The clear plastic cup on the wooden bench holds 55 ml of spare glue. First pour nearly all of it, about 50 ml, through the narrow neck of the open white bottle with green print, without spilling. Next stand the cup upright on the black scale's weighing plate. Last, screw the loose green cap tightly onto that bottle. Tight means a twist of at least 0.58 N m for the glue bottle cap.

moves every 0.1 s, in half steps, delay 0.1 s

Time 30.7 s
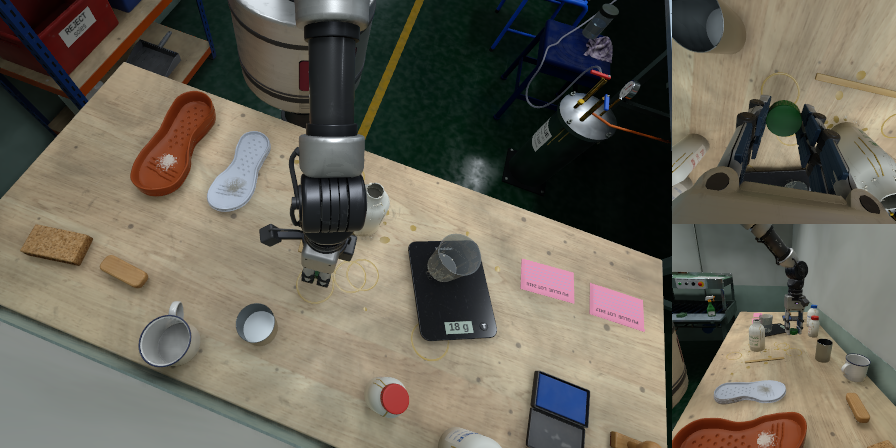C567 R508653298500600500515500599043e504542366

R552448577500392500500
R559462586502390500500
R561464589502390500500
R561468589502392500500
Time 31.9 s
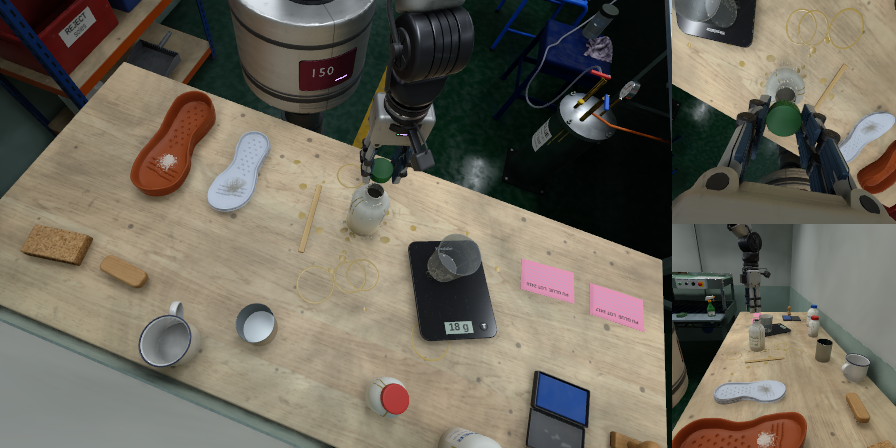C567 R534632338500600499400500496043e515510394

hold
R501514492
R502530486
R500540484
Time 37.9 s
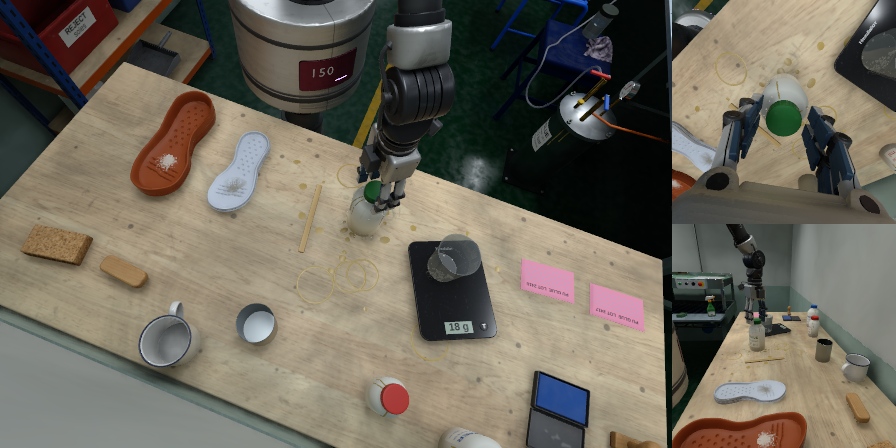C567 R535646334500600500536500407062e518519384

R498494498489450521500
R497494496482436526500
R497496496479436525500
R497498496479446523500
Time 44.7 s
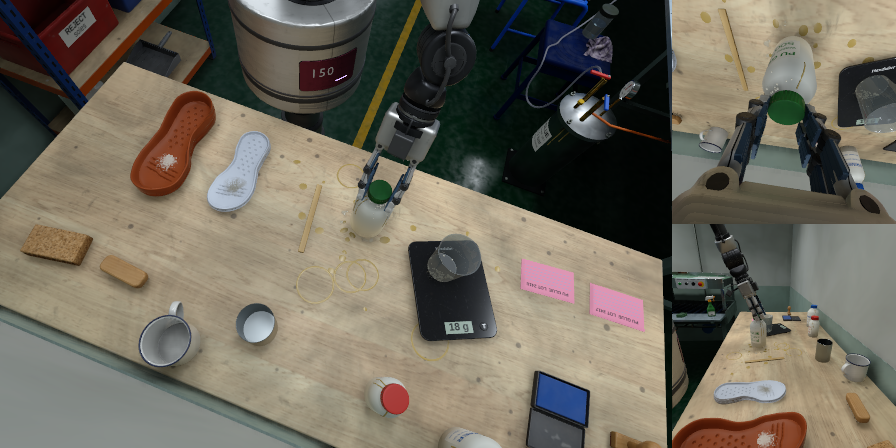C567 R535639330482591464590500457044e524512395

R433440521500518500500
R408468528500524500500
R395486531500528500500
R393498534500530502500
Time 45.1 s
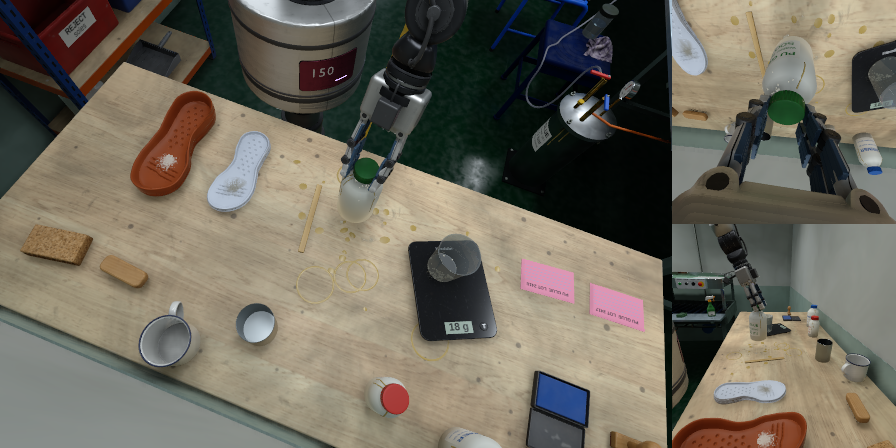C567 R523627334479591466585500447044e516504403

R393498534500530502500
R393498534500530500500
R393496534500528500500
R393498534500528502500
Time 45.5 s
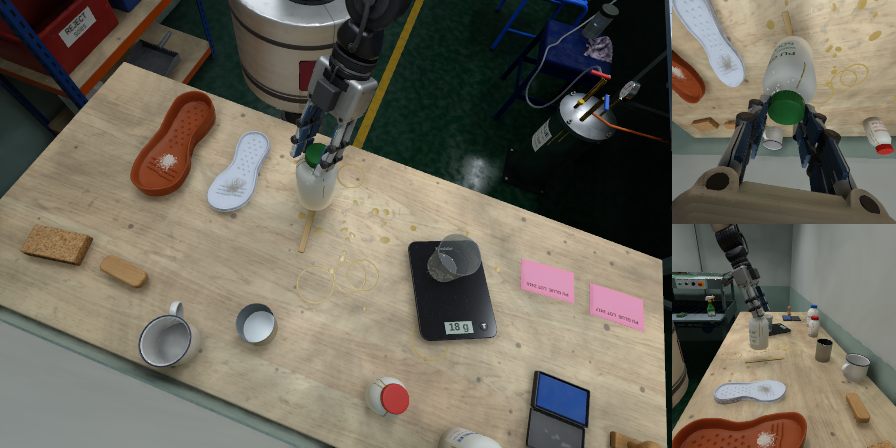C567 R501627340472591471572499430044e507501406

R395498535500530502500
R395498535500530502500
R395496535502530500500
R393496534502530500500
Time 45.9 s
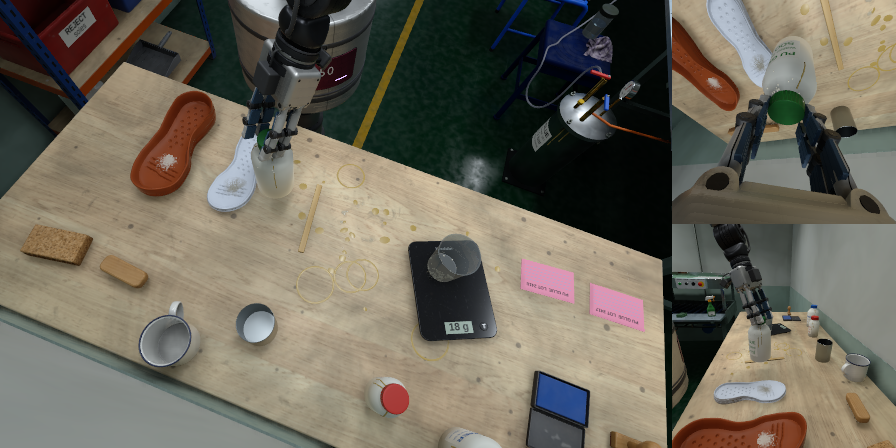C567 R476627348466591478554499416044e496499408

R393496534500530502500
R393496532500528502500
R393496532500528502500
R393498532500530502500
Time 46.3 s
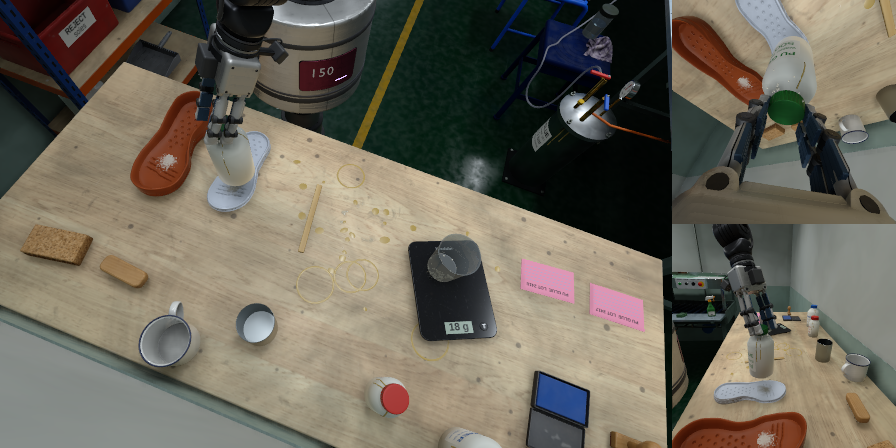C567 R457627354463592484538500408044e490499408

R393498534500530502500
R393498534502530502500
R393498534500528500500
R397506531500528500500
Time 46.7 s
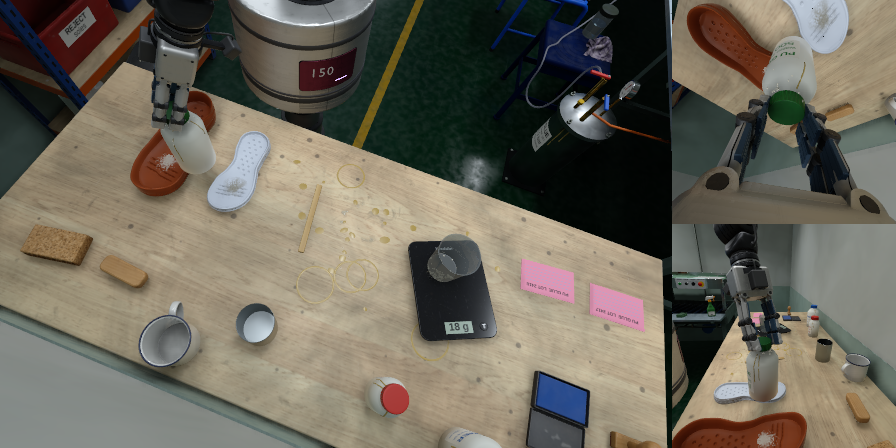C567 R435627360460592493518500402044e480501408

R408520528500524502500
R439544516500516502500
R471560506500508502500
R494554499
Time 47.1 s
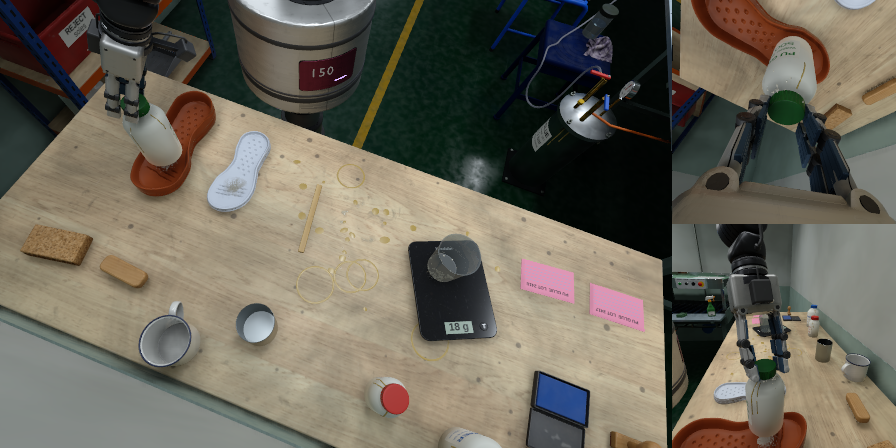C567 R416632366460592499502500400044e469506405

R500538498
R502526498
R502520500
R502522500
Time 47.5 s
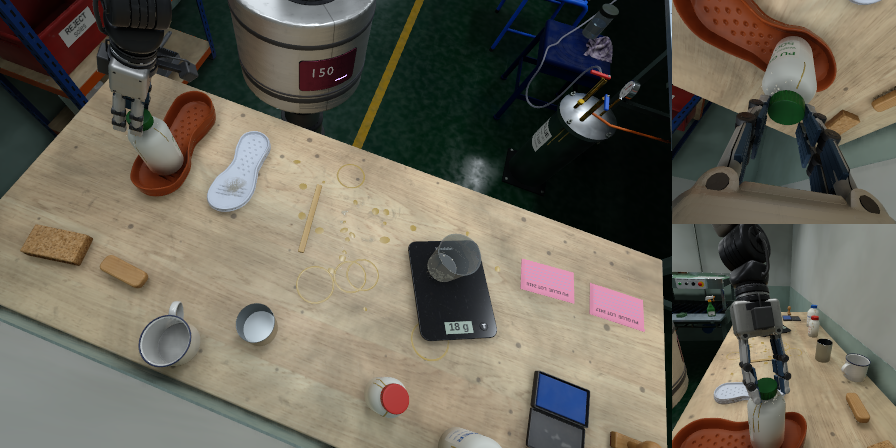C567 R415641366459591500500500400044e465511399

R502526500
R502528500
hold
hold
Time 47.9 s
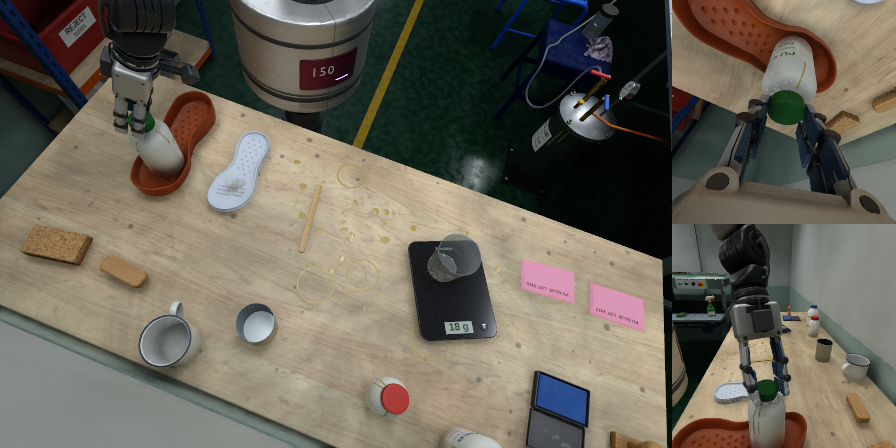C567 R416642366458591499501500400044e465512399

hold
R500528502500506498500
R500530502500512498500
R500530502500518498500
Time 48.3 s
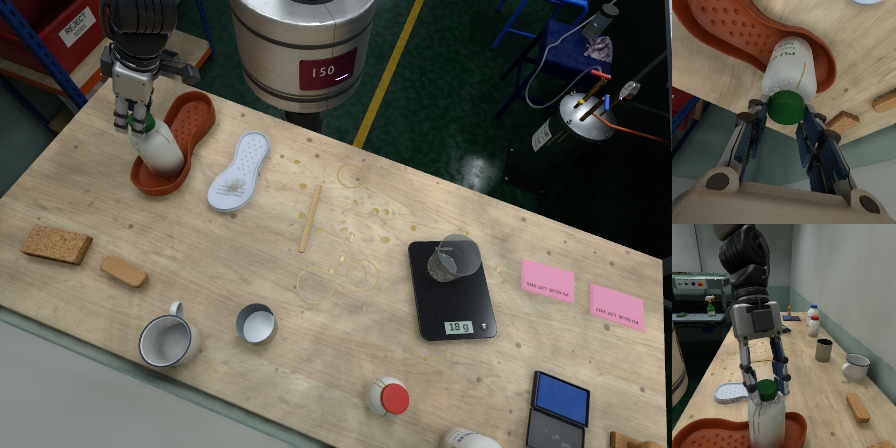C567 R416642366458591500500500400044e465512399

R500530502500518498500
R498530502500518498500
R498530502500518498500
R500530502500516498500
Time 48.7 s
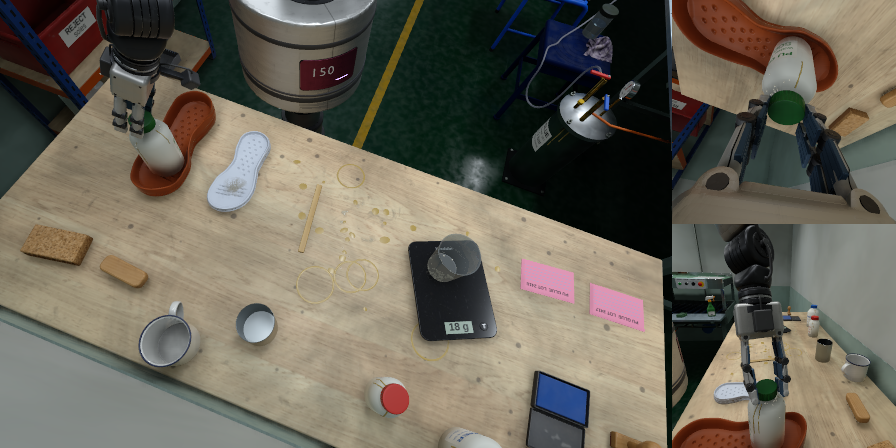C567 R416642366459591504490500400044e465512398

R500530502500514498500
R500530502500512498500
R498528502500510498500
R498528502500510500500
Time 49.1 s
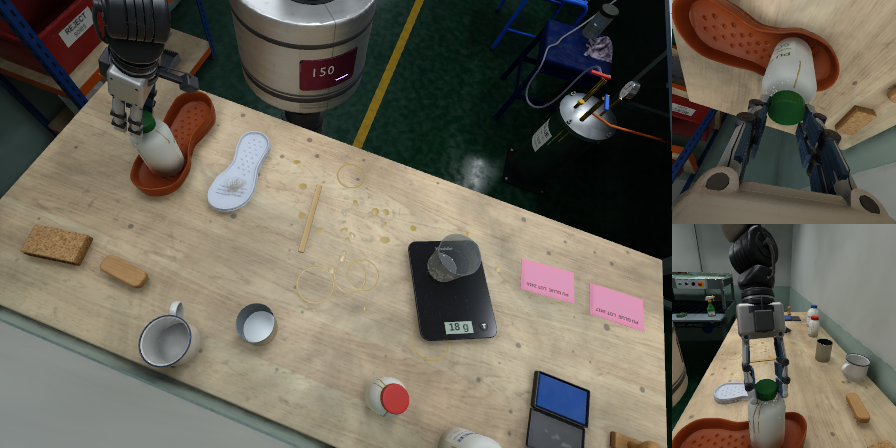C567 R416642366460591507483500401044e465513397

R498528502500510500500
R500528502502510500500
R500526502502510498500
hold
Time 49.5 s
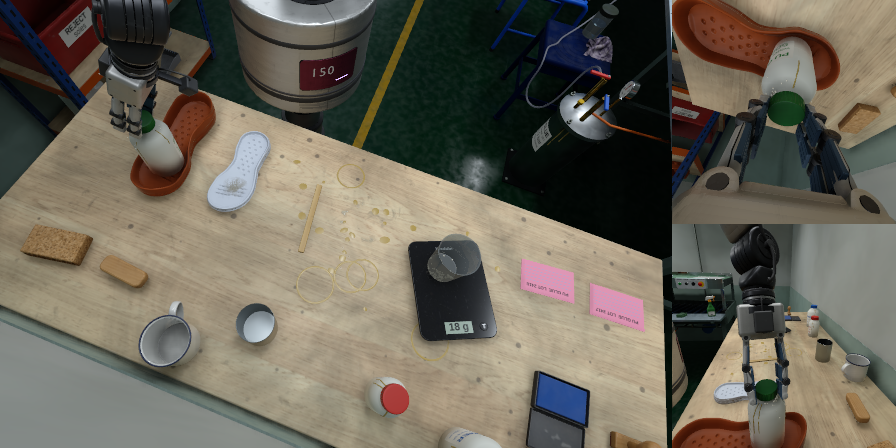C567 R416642366460591508479499402044e465514396

R500526502500508498500
R500524502500510498500
R500524502500512498500
hold
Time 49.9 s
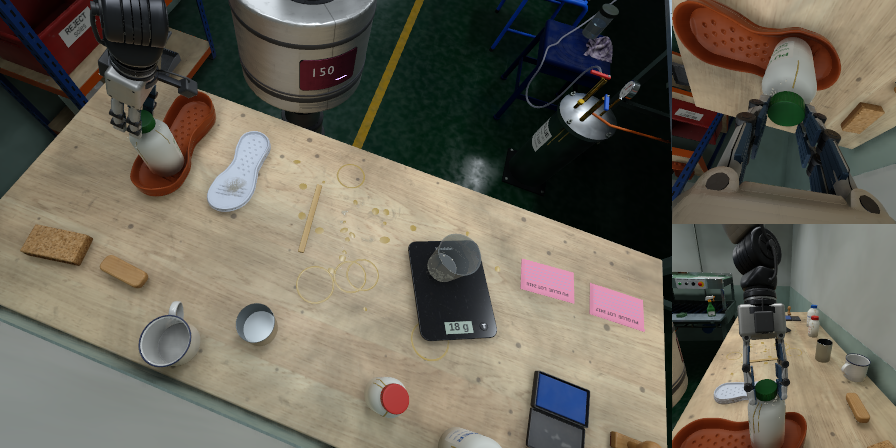C567 R416642366460591510476500403044e464514396

R498500498500498500500
hold
hold
hold
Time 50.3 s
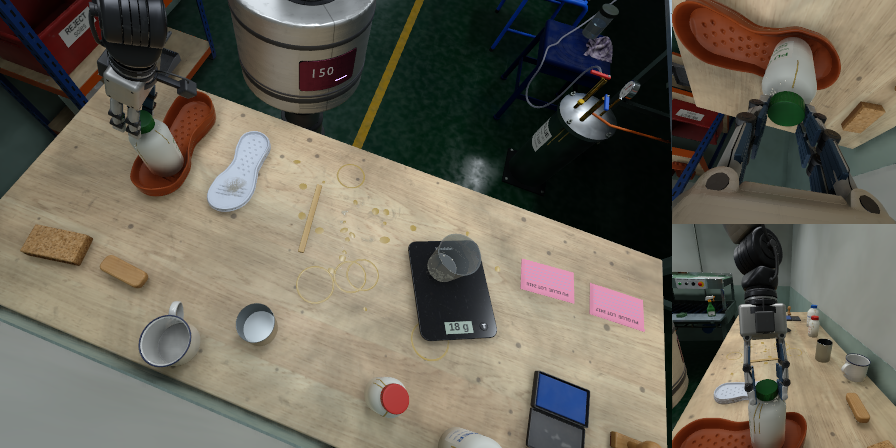C567 R415642366460591509476500403043e465514396

hold
R500480498
R502458498
R511432495500496500500
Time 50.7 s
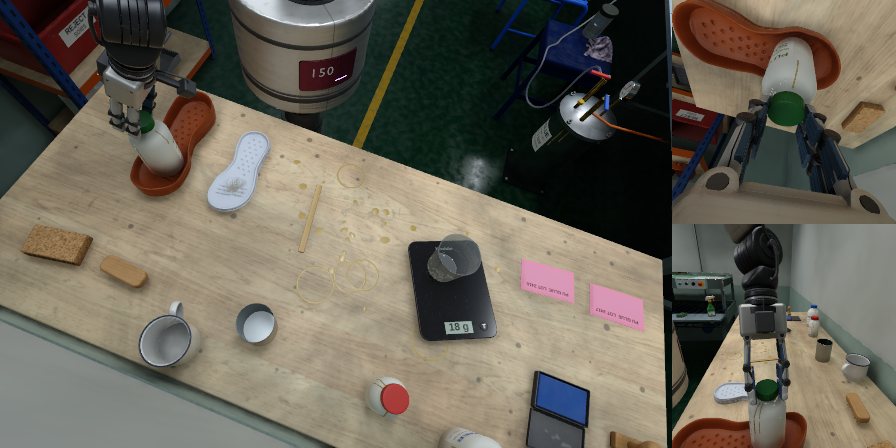C567 R415641366460591510476500403043e465513397

R526424489502490500500
R554438471500480500500
R583466454500468500500
R600486446500462500500
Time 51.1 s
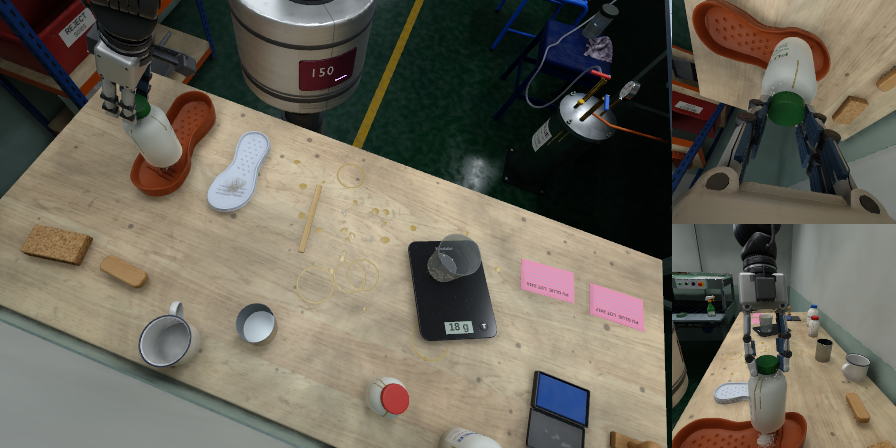C567 R420628363460591507483500401043e472506403

R602494445500460498500
R602498443500458498500
R602500443500458498500
R605500441500458500500
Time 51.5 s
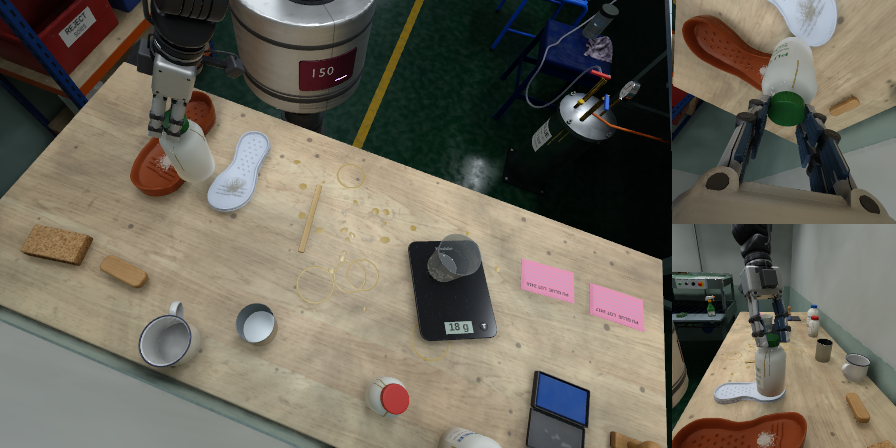C567 R444627351459591495515501401043e485503402

R601500439500458498500
R597500434500456498500
R596498430498456498500
R592498425498456500500
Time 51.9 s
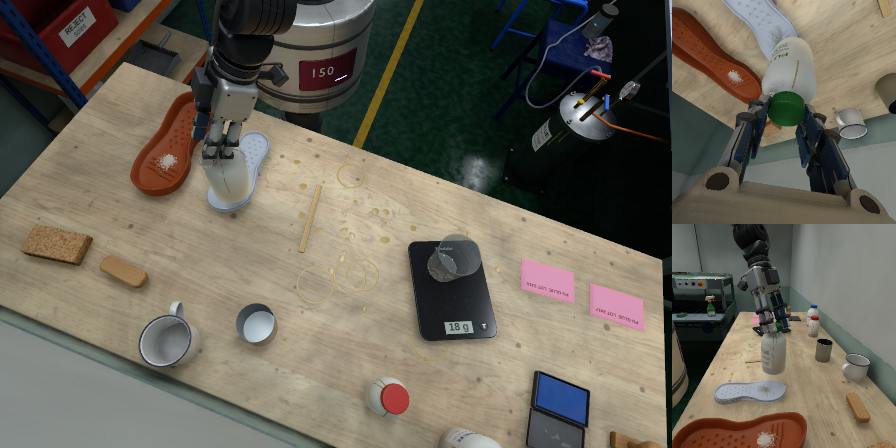C567 R462627340462591485540501408043e492503400

R587498423500458498500
R582498416500456498500
R578498409498456498500
R572498409498458500500
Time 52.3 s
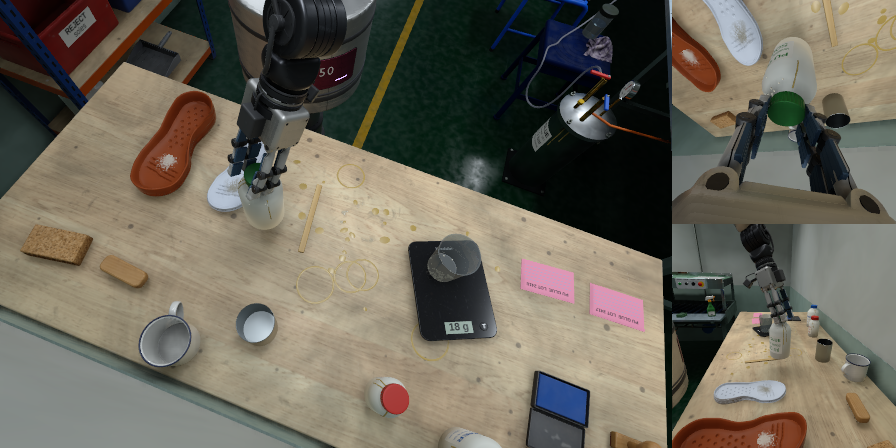C567 R480627325469592474566501425043e499506396

R569498406498458500500
R563496401498458500500
R560496399498458498500
R556496396498458498500
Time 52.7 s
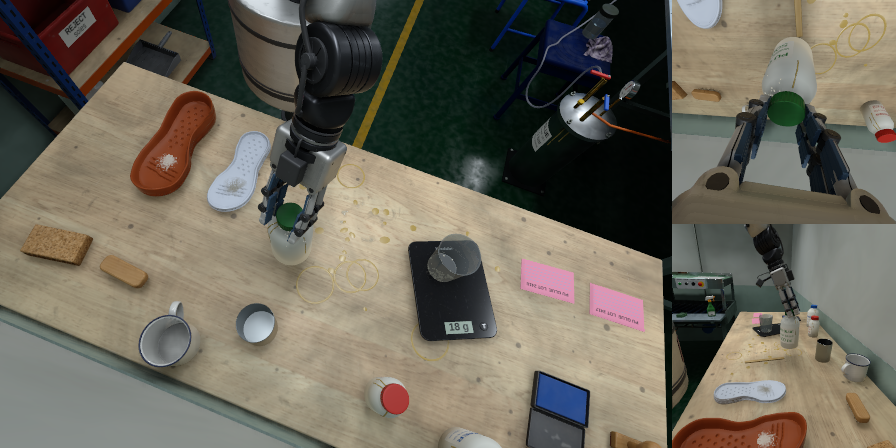C567 R495627306478591466585501447043e503513388

R554498394498458500500
R552498396498458500500
R554498396498458500500
R549506400498460500500
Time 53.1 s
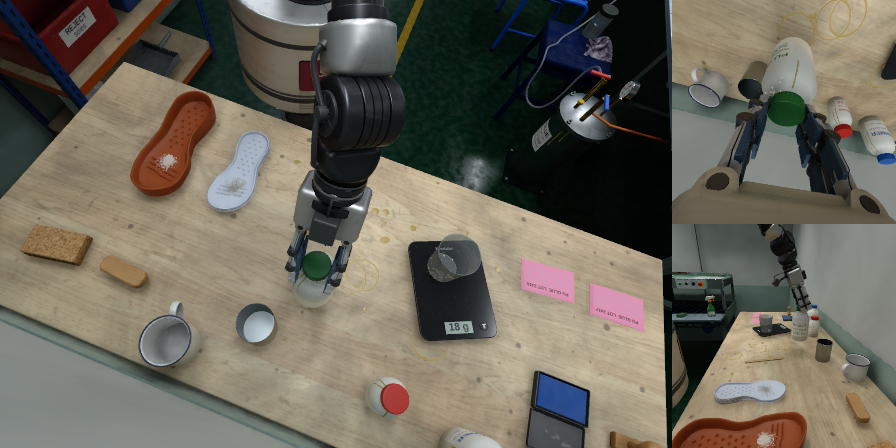C567 R508627282491592461598501478043e506527375

R544522411498464500500
R530552437498476500500
R514572468498488500500
R503570490
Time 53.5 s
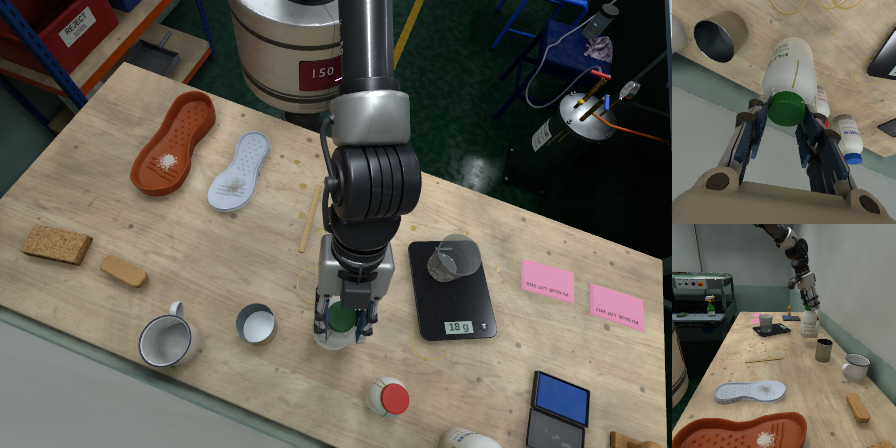C567 R516635267499592460600501499043e508543366

R496552497
R496534501
R498522502
R500510502
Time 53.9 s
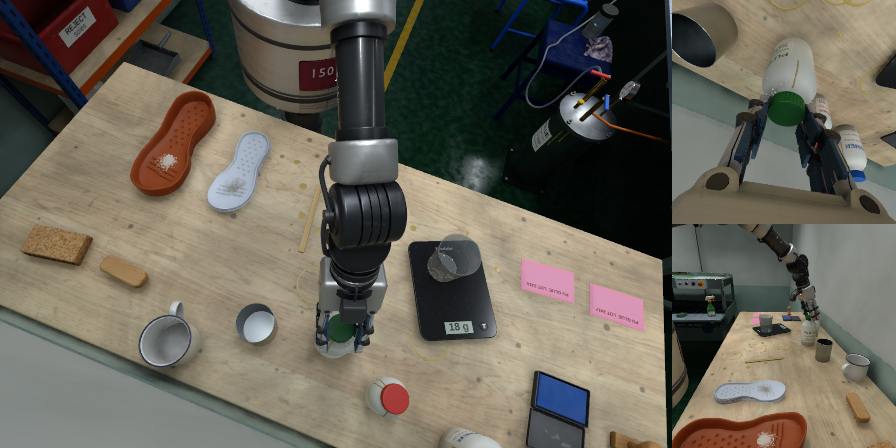C567 R516645266499591459600501500043e508547364

hold
hold
R498500500500500498522
hold
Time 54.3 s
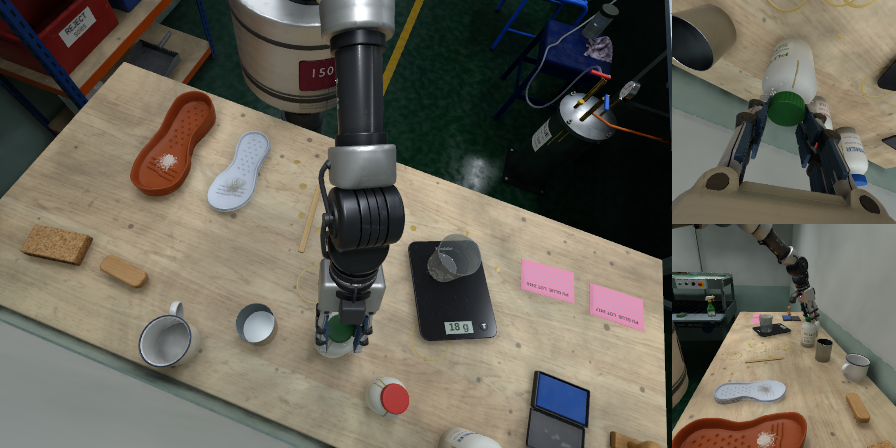C567 R516646266499591459600501500043e508548364

R498500502500500500500
R500502502
hold
hold
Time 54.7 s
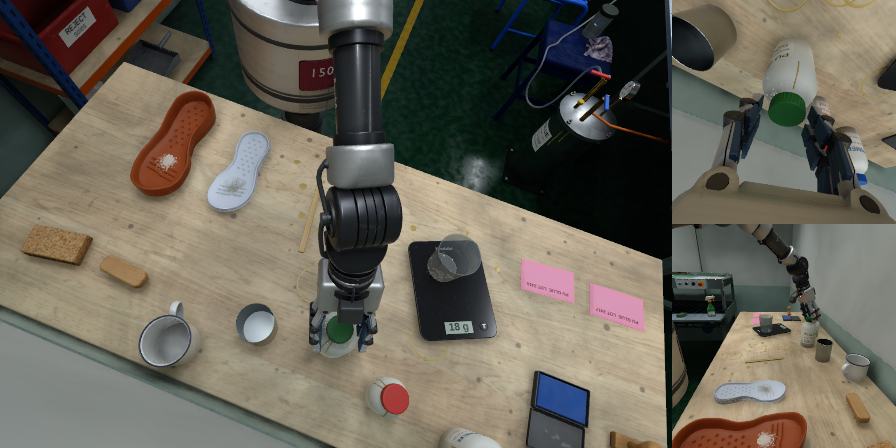C567 R516646266500591459600500500065e508548364

R499494504500500500503
R501480510
R500458518500500500509
R500438528
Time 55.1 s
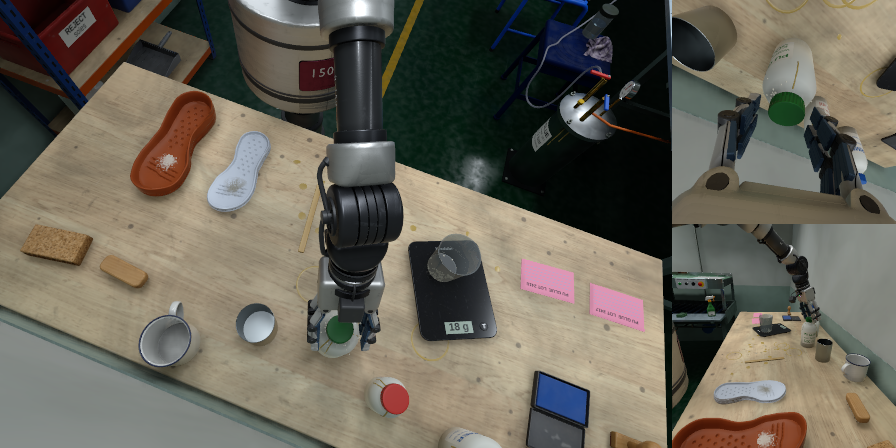C567 R516643267500591459600500500069e508544365

R501424542504500501516
R501414555508500499500
R500416559510500499518
R501424555510500499500
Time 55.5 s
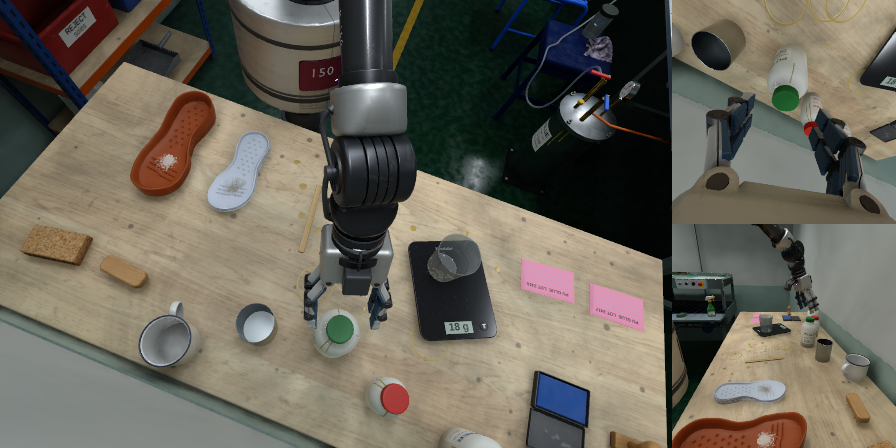C567 R516630275500592461600500500085e507532371

R500442544510500501507
R502458533
R502476518504500501500
hold
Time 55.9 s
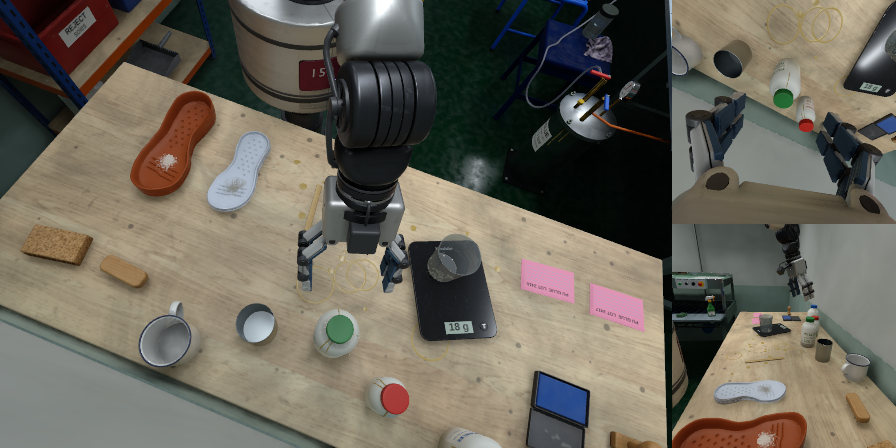C567 R516617285499594466600501500100e506521380

hold
hold
R500500500
hold
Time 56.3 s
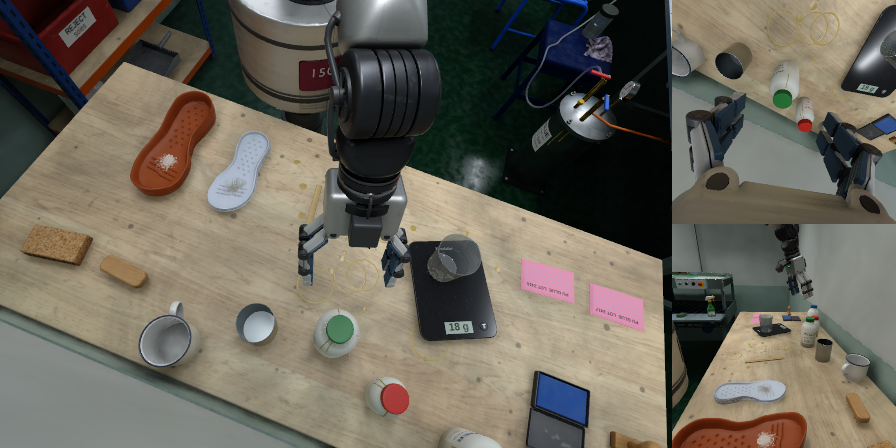C567 R516616285499594467600501500100e506521380

hold
hold
hold
hold
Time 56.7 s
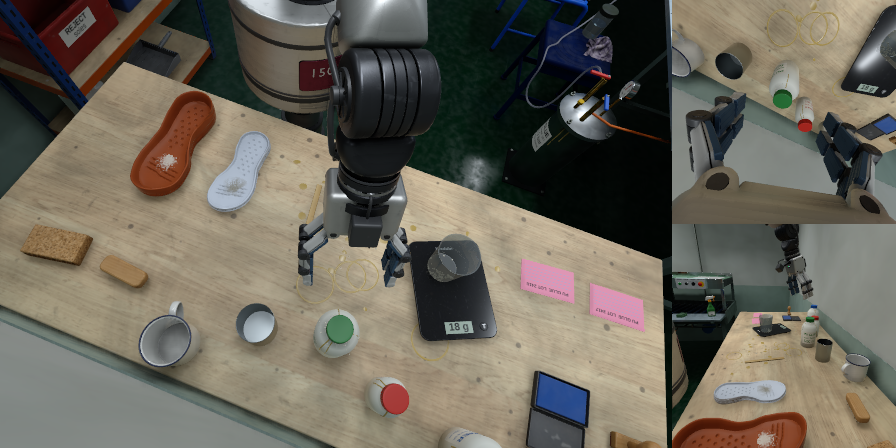C567 R516616285499594467600501500100e506521380

hold
hold
hold
hold
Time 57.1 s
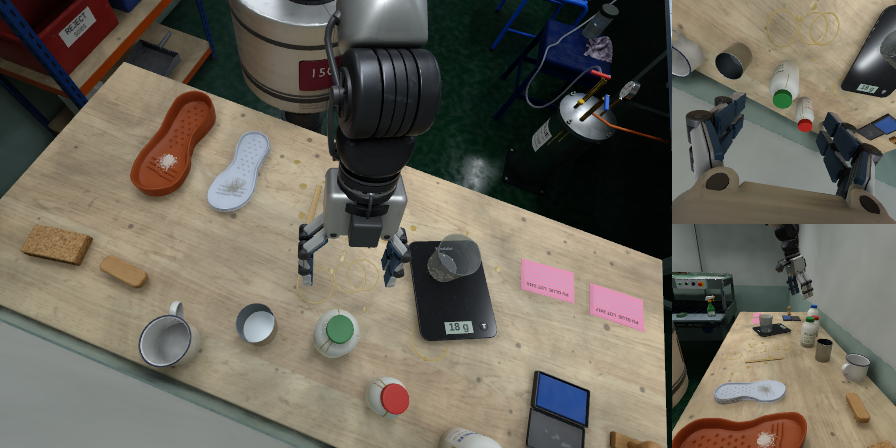C567 R516616285499594467600501500100e506521380

hold
hold
hold
hold
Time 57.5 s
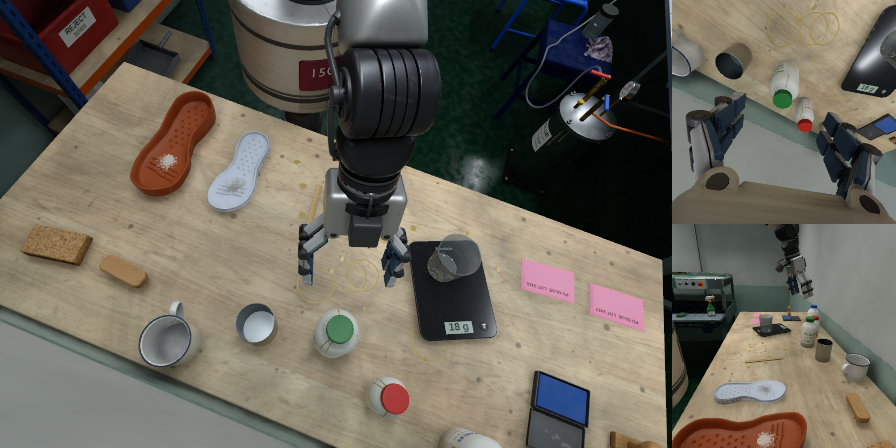C567 R516616285499594467600501500100e506521380

done
